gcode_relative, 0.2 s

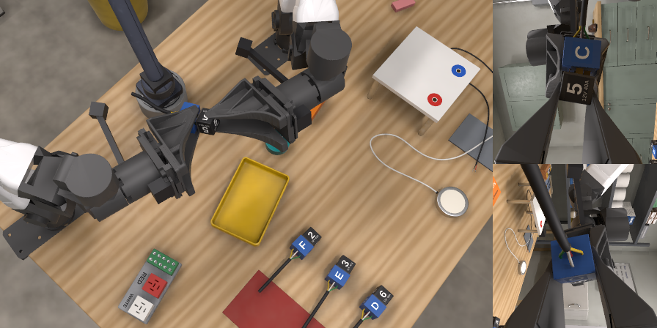R 176 -36 1037, 13 99 -4, -20 6 98, 32. L 201 -13 1043, -10 -99 3, 29 -6 -96, 27. Camera 480 -200 1724, -26 24 -93, 65 76 1

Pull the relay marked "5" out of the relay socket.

T1 G91 G1 X0.6 Y-0.3 Z-1.7 A-0.3 B0.8 C-0.2 S21.5
T2 G91 G1 X0.7 Y-0.2 Z-1.5 A0.5 B-0.3 C0.1 S17.1
